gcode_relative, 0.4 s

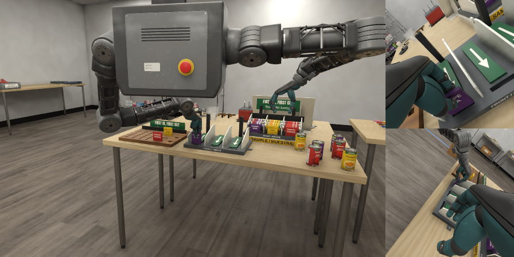R 372 -398 237, 0 0 -100, 14 99 0, 49, tips 15 15 124, 21 79 126, 4 79 125, -13 79 122. L 459 15 73, 6 -1 -100, -98 21 -6, 1, tips 16 -39 124, 24 -55 126, 6 -55 125, -10 -42 56. Base. Camera -834 -244 431, 95 21 -24, 21 -98 0

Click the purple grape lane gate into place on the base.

T1 G91 G1 X0.0 Y0.0 Z0.0 A0.0 B0.0 C0.0 S48.6
T2 G91 G1 X0.8 Y0.9 Z-1.3 A0.7 B-0.3 C1.2 S0.0
T2 M100 (thumb) -1.2 0.7 0.9
T2 M100 (ring) 0.0 -1.3 -1.0
